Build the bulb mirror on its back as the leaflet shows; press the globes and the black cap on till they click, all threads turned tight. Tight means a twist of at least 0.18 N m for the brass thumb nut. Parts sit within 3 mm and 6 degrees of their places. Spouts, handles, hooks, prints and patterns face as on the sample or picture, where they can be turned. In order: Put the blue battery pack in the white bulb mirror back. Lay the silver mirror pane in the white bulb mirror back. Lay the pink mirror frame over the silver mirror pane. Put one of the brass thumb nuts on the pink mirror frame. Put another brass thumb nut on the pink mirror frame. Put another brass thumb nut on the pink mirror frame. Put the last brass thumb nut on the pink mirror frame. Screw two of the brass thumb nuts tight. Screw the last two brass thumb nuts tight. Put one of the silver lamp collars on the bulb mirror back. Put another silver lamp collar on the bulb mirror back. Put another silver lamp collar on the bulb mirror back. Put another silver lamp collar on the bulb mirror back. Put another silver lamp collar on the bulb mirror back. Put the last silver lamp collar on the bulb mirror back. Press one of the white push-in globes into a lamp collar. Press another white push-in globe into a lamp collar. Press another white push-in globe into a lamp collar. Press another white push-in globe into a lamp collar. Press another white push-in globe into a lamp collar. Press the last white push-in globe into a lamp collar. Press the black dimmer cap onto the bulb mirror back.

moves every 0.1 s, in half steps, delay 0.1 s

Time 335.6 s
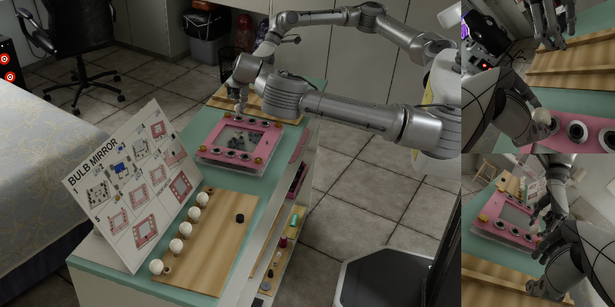C536 R530700642489598487438483423036t514525634i526577636m506576635r489544571e636649674 L508707607500600500532500405016t515472634i517428635m507451568r488454560e534637498

Lt500476493
Lt500476493
Lt500476492
L501498494t500476492
Lt500476492
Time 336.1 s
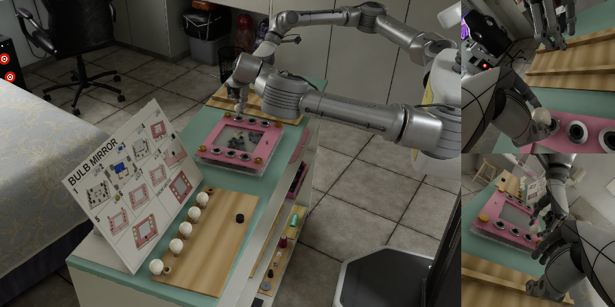C536 R530700642489598487438483423036t514525634i526577636m506576635r489544571e636649674 L508707607500600500532500405016t515472634i517428635m507451568r488454560e534637498

Lt500476493
Lt500476493
Lt500476493
L502500496t500476492
L502506496t500476492
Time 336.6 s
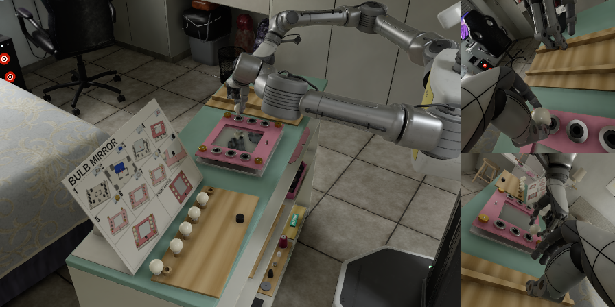C536 R530700642489598487438483423036t514525634i526577636m506576635r489544571e636649674 L508707607500600500532500405016t515472634i517428635m507451568r488454560e534637497

L503514497t500476492
L503520497t499476493
L502518496t499476493
Lt499476493
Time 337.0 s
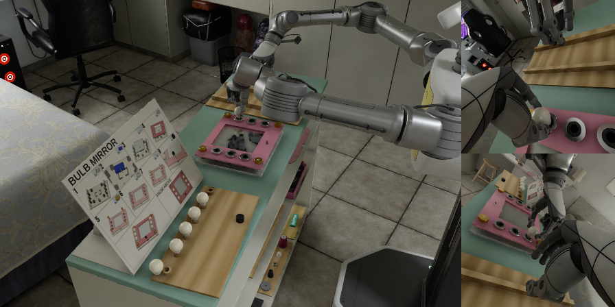C536 R530700642489598487438483423036t514525634i526577636m506576635r489544571e636649674 L508710607500600500532500405016t515472634i517428635m507451568r488454560e534639497

Lt499476492i504525491
Lt499476492
Lt499476492
Lt499488497i501513497
